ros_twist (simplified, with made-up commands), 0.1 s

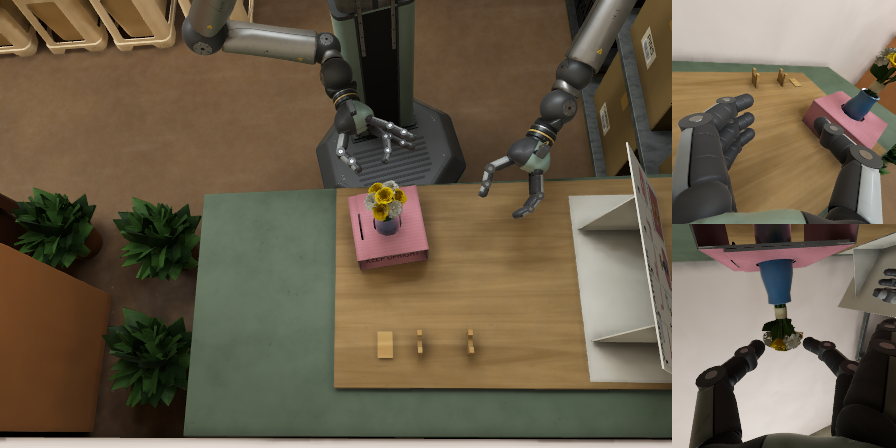R 411 -120 1016, 99 11 -7, -11 99 1, 44, tips 0 -32 145, 23 101 131, 0 30 147, -23 102 129. L 561 137 978, 67 -70 -27, -67 -72 19, 69, tips 0 44 145, 23 -42 147, 0 -43 147, -23 -43 147. Base. Camera 980 -184 2176, -36 -3 -93, 21 97 -11

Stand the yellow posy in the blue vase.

finished: true
